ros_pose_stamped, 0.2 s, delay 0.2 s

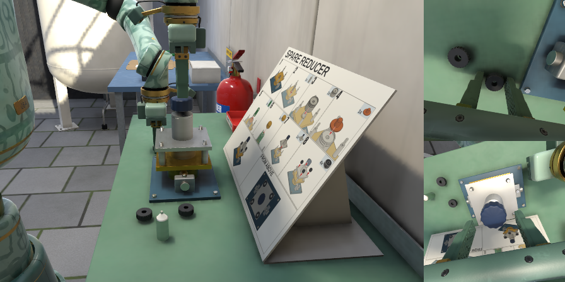R 448 12 1063, 0 0 -100, 0 100 0, 64. L 392 155 877, 0 0 -100, 0 -100 0, 35. Base. Camera 420 -661 1225, 12 92 -38, 99 -13 2
right_pose: {position: {x: 0.4484, y: 0.0118, z: 1.0630}, orientation: {x: -0.001, y: -1.000, z: 0.000, w: 0.002}}
right_gripper: {position: 0.0641}
left_pose: {position: {x: 0.3917, y: 0.1551, z: 0.8769}, orientation: {x: 1.000, y: -0.001, z: 0.002, w: 0.000}}
left_gripper: {position: 0.0352}
base: {forward: 0.0000, left: 0.0000, turn_left: 0.000}

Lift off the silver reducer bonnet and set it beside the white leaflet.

right_pose: {position: {x: 0.4482, y: 0.0106, z: 1.0139}, orientation: {x: -0.001, y: -1.000, z: 0.000, w: 0.002}}
left_pose: {position: {x: 0.3923, y: 0.1563, z: 0.8900}, orientation: {x: 1.000, y: -0.004, z: 0.001, w: 0.000}}
base: {forward: 0.0000, left: -0.0001, turn_left: 0.000}
